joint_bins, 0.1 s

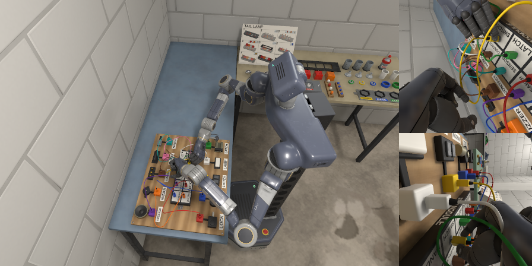R joints 65 59 -120 109 54 -14 -60, 437 -46 66, 71 21 -68, -17 98 12, 3, tips 13 34 124, 16 60 125, 6 44 69, -10 40 60, -21 40 55. L joints 47 59 -80 103 64 -54 -65, 531 65 161, 67 -3 -74, 13 99 8, 13, tips 15 -28 124, 15 -67 125, 7 -43 74, -10 -40 66, -21 -39 59. Torso joints 647. Base. Camera 451 696 1289, -5 -61 -79, -100 9 0

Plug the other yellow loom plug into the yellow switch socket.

128 128 128 128 128 128 128 25 128 128 128 128 128 128 128 128 129 128 128 128 128 128 128 128 128 128 128 128 128 128 34 128 128 128 128 128 128 128 128 128 128 128 128 128 128 128 128 128 128 128
